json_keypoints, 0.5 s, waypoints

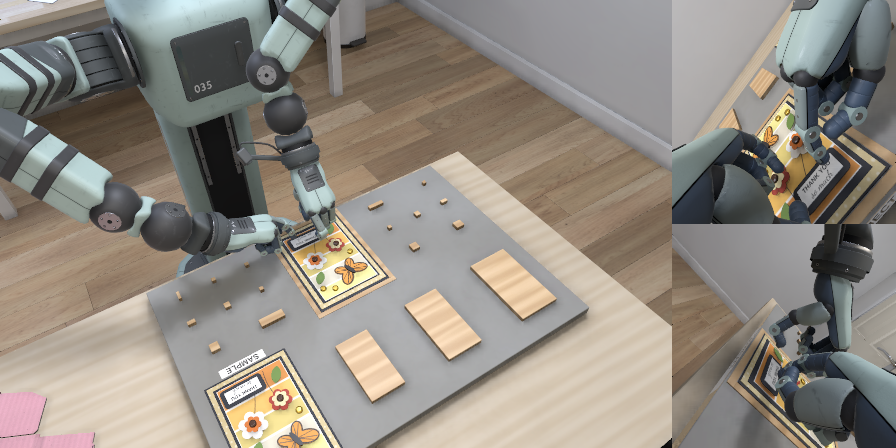R 435 -69 837, 3 28 -96, 12 95 28, 0, tips 27 66 79, 23 83 105, 5 34 54, -8 31 49. L 433 14 844, 0 0 -100, -100 5 0, 19, tips 14 -17 91, 14 -62 92, 6 -36 62, -8 -34 55. Base. Camera 1006 -243 1516, -61 32 -73, 51 86 -5
{"right": {"points": [431.4, -101.6, 952.5, 433.7, -78.0, 834.5, 436.1, -59.0, 840.0], "thumb": [27.1, 65.9, 79.4], "index": [23.4, 82.5, 104.6], "middle": [4.6, 33.7, 53.9], "ring": [-8.3, 31.5, 49.2]}, "left": {"points": [433.3, 13.9, 964.3, 413.7, 14.8, 844.3, 452.9, 12.7, 844.3], "thumb": [13.9, -17.1, 90.7], "index": [13.6, -61.6, 91.7], "middle": [5.7, -36.4, 61.8], "ring": [-8.2, -33.8, 55.2]}, "base": [0.0, 0.0, 0.000]}

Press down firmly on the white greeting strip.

{"right": {"points": [416.7, -71.9, 946.5, 419.0, -65.9, 826.2, 425.9, -47.3, 829.0], "thumb": [27.0, 66.0, 79.5], "index": [24.5, 91.8, 102.5], "middle": [4.7, 33.7, 53.8], "ring": [-8.3, 31.4, 49.0]}, "left": {"points": [448.6, 108.8, 1006.0, 420.2, 118.9, 886.1, 476.3, 99.0, 885.9], "thumb": [13.0, -2.3, 98.4], "index": [12.7, -76.3, 99.4], "middle": [5.8, -36.4, 61.3], "ring": [-8.1, -33.8, 55.3]}, "base": [0.0, -0.1, 0.000]}
